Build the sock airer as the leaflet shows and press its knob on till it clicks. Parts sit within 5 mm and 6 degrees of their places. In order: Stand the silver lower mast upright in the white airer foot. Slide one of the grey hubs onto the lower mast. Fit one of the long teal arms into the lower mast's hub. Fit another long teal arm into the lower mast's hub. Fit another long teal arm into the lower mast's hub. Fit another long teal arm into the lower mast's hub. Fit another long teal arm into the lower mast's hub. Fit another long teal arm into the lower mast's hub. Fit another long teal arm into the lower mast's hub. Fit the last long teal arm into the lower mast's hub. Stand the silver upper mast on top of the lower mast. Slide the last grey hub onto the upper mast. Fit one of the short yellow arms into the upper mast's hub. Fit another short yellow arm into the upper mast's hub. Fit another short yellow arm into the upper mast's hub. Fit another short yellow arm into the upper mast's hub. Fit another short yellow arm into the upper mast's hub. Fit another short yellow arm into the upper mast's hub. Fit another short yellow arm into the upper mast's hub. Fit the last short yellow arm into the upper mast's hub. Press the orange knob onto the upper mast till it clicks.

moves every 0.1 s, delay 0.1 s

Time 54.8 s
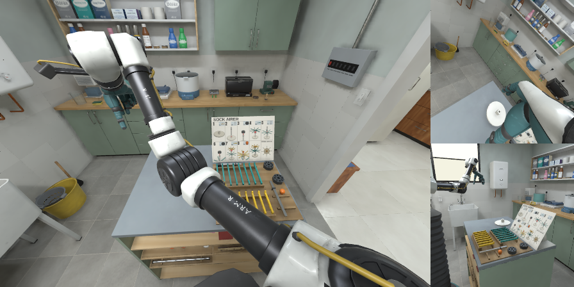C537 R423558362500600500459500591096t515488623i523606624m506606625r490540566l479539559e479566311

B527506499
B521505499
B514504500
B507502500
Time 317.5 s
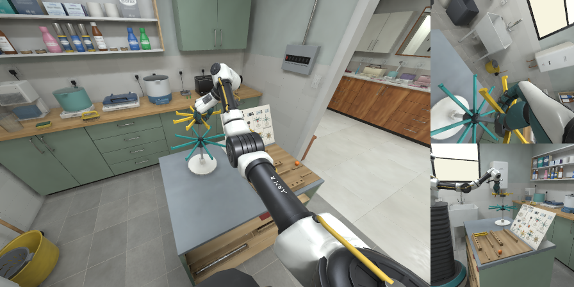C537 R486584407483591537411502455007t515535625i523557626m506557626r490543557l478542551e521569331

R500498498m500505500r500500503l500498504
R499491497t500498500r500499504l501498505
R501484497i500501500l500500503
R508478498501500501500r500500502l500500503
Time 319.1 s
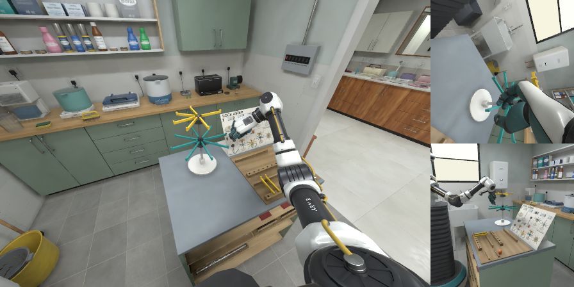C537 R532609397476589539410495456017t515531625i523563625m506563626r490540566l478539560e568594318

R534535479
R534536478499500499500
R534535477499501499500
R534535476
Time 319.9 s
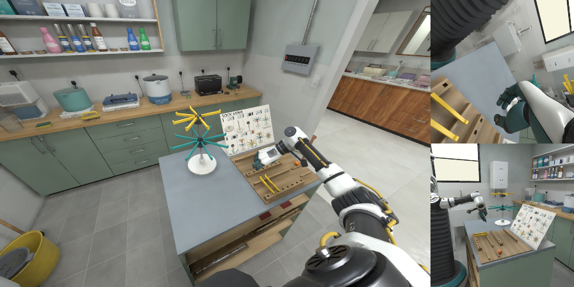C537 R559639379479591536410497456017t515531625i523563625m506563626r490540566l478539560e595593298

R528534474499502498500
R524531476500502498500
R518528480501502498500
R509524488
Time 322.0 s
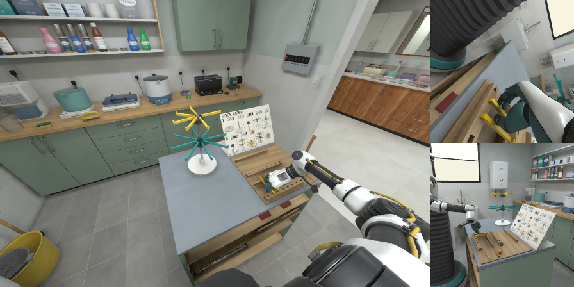C537 R573663368484591537408500460015t515532625i524562625m506562626r490540566l478539560e603591287

R497501497501500500500t500505500i500496500m500494500
Rt500505500i500496500m500494499
Rt500503500i500496500m500494499
Rt500500499i500495500m500499499
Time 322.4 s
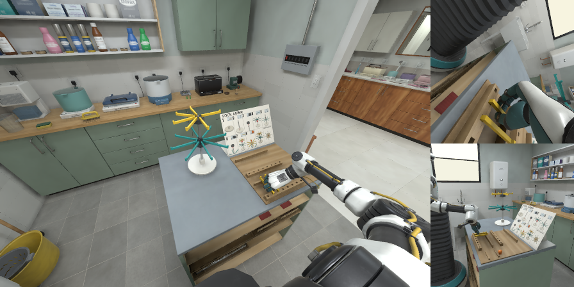C537 R572663367483591538408500460006t515536625i524557625m506556626r490540566l478539560e603591287

Rt500500499i500495500
Rt500507498i500499499m500497498
R499498499t501513497i499498498m500495498r500500498l501501498
R499494499r500500497
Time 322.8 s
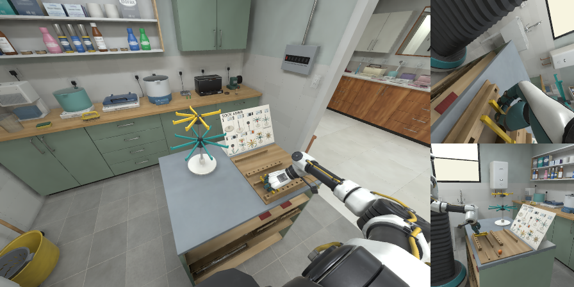C537 R572663367483591538408500460005t515535625i524555626m507555625r490540566l478539560e604591287

R499489499t501510497m499495498l501500497
R499483499i499496499m499494498r500500497l500500498
R499478500r500500497l500500498
R497475503499501500500l500500498
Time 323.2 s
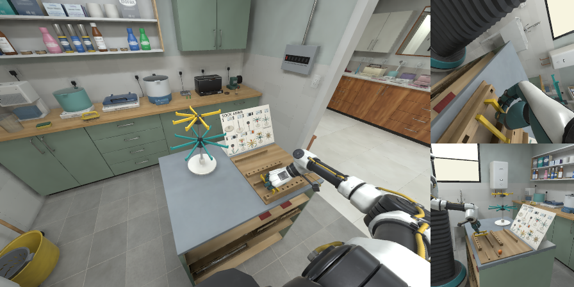C537 R572657367484591538408500460004t515537625i524556625m506555626r490540561l479540556e606584287

R494472508499502500500r500500497l501501498
R488470516499504501500
R482468524500507501500t500509497r500501498l500501498
R477466529500508501500
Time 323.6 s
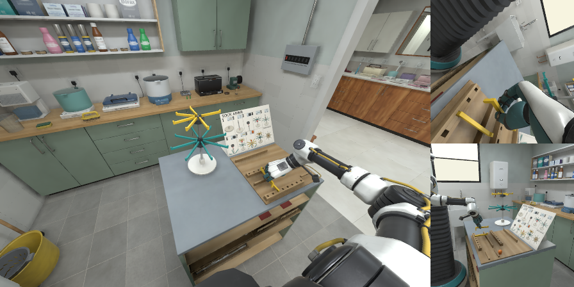C537 R568645374485591538406499466004t516537625i523556625m506555626r490540559l479541554e605582290

R475464531501508502500
R473464531502509502500r499501499l500501498
R473464530502509501500
R472464530502509502500
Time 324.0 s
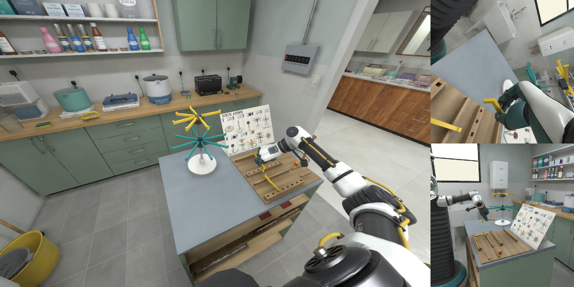C537 R559632386487591540403497476004t516537625i523556625m506555626r490541558l478541552e599589295

R471464530502510502500r500501499
R471463529503510501500
R471463527503510501500
R471463525503510502500
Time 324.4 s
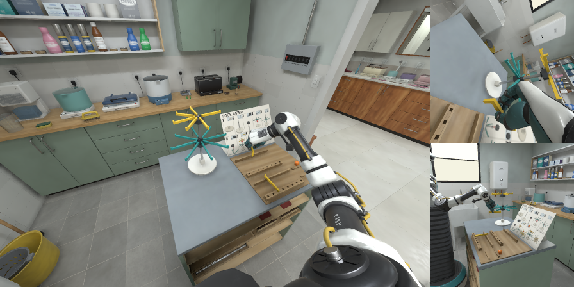C537 R546615401492589545400495492004t516537625i523556625m506555626r490542557l478542551e582596309

R470461525503511502500
R470461523502511501500
R469461522502511501500
R468460521503511501500
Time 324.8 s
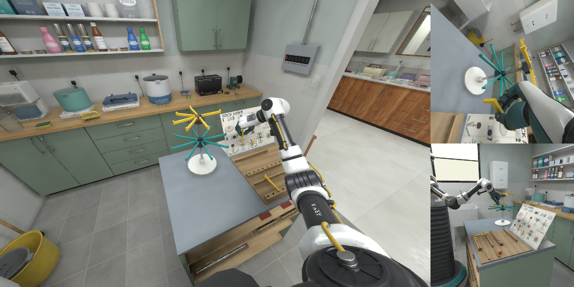C537 R535601410496588548400493506004t516537625i523556625m506555626r490542557l478542551e568596317

R468460520503511501500
R467460518502511501500
R465460516501512500500
R463463513501512500500m500494497
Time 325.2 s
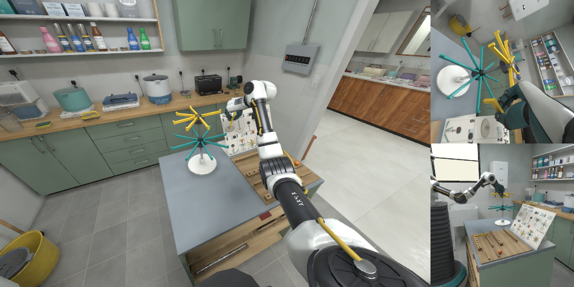C537 R520583420504587549403491524004t516537625i523556625m506555626r490542557l478542551e543586328

R459465511501512500500
R457469509500512500500
R456472506499511499500
R459477502498510499500
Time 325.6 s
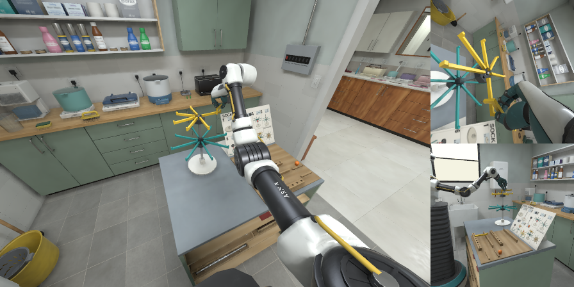C537 R505571425511587548408491538004t516536625i523556625m507554625r490542557l478542551e528577331

R464481500499508499500
R472486499499506499500
R478489498500505499500
R486493498500504499500
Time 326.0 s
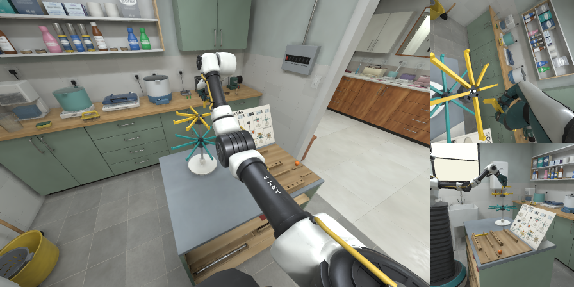C537 R492564426517588544413493549004t516536625i523556625m507554625r490542557l478542551e514566330

R491495498
R496496498
hold
hold
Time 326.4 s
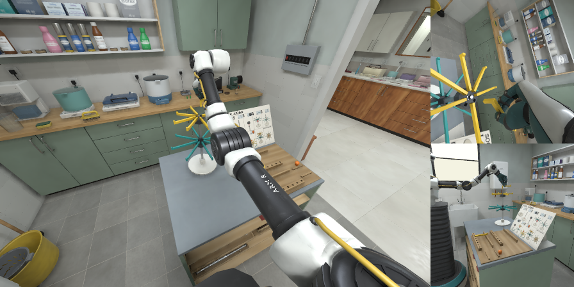C537 R489563426519588543414494551004t516536625i523556625m507554625r490542557l478542551e510563329

hold
hold
R499499497
R500499496
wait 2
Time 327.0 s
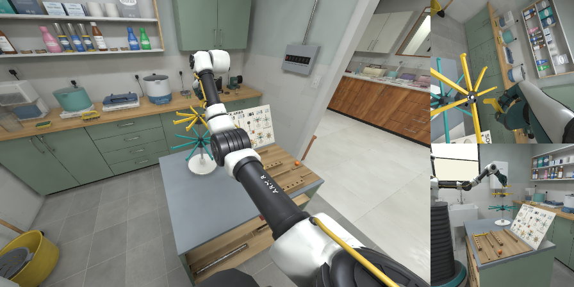C537 R489563425519588543414494551004t516536625i523556625m507554625r490542557l478542551e510564329

hold
B500497502
B499490508
B497480516
B496470524
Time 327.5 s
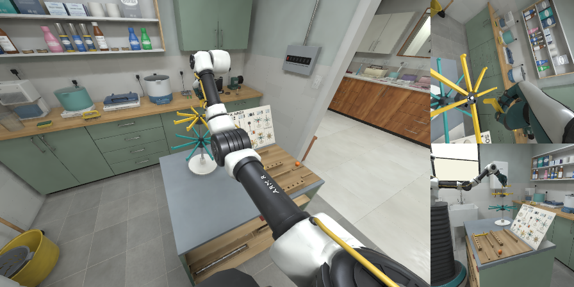C537 R489563425519588543414494551004t516536625i523556625m507554625r490542557l478542551e512564329

B496462529
B496458532
R501499500 B496456533
B496459532
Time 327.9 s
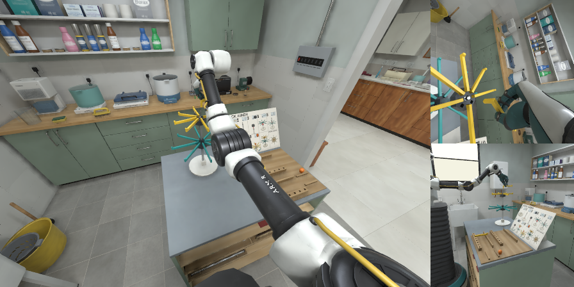C537 R489563426519588543414493551004t516536625i523556625m507554625r490542557l478542551e511564329

B496465528
B497473521
B498483513
hold
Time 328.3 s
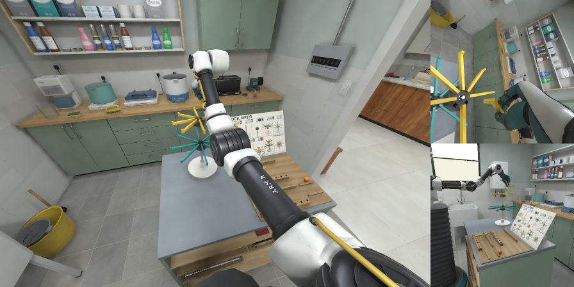C537 R487563425519588543414493551004t516536625i523556625m507554625r490542557l478542551e508564328

hold
hold
hold
hold
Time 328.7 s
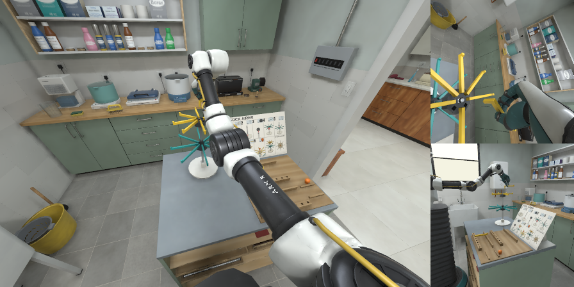C537 R488563425519588543414494551004t516536625i523556625m507554625r490542557l478542551e510564329

hold
hold
hold
hold
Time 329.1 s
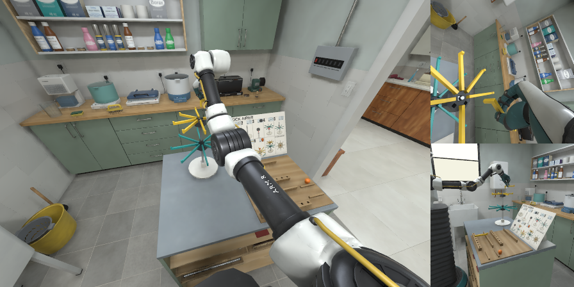C537 R489563425519588543414493551004t516536625i523556625m507554625r490542557l478542551e510564329

R499503497499500499500
R500509497498500499500
R500517497497500499500
R499521497497500498500
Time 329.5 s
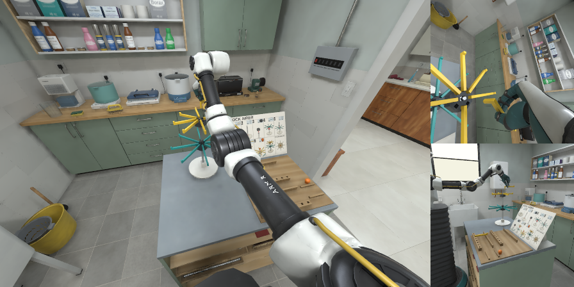C537 R489565425520589542414495551004t516536625i523556625m507554625r490542557l478542551e510565329

R498520497497500498500
R498515497498500499500
R499509497
R499505498
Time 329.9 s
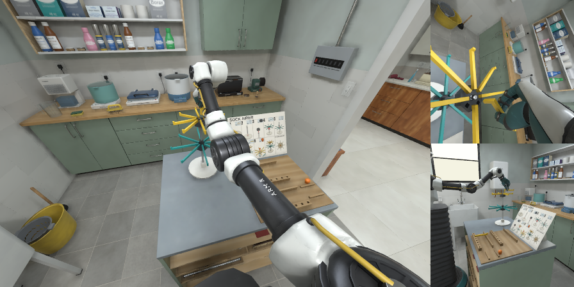C537 R488574424522590538414499551004t516536625i523556625m507554625r490542557l478542551e510569328

hold
hold
hold
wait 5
R500499498500497499500
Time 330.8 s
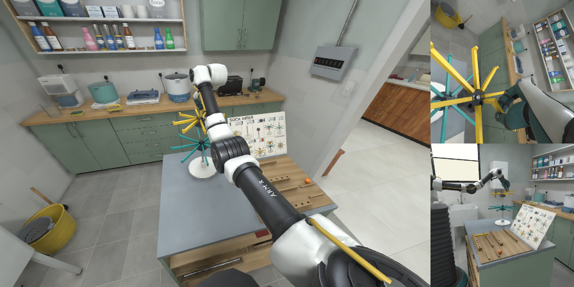C537 R488576424521590538414499551004t516536625i523556625m507554625r490542557l478542551e510570328

R499500499500491497500
R499500500500490496500
R499500499500494498500
R500500498
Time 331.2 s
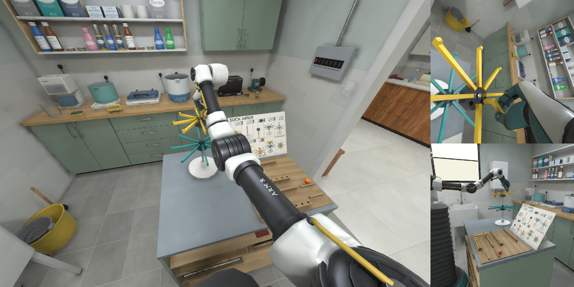C537 R488577425521589540410502543004t516536625i523556625m507554625r490542557l478542551e511568329

R500501498
R500501498
R500502498
R500503498
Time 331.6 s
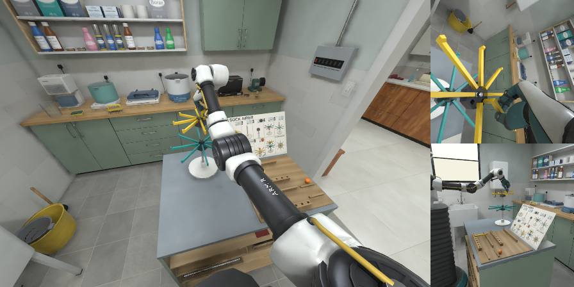C537 R488578425520589540409502541004t516536625i523556625m507554625r490542557l478542551e511568329

R499504498
R499504498
R499504497
R500497498
